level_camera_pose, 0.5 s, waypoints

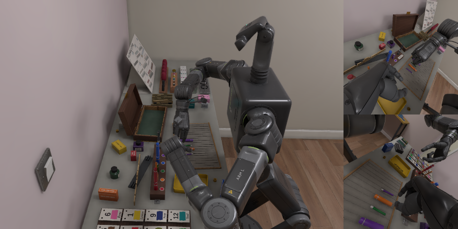R 71 892 1127, -5 100 1, 0 1 -100, 6, tips 15 32 124, 15 62 125, 6 43 74, -10 40 66, -21 39 59. L 70 803 935, 67 59 46, 73 -39 -56, 11, tips 15 -28 125, 16 -65 126, 7 -44 74, -10 -40 66, -21 -39 60. Base. Camera 980, 1 56 83, 100 -2 0
R518723532495600501500501400006t500500500i500500500m500500500r500500500l500500500 L518701484567559546573461444011t500500500i500500500m500500500r500500500l500500500 B500500500

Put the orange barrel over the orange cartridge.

R519730532493600499504499400006 L525711489573552545568457440011l501500500
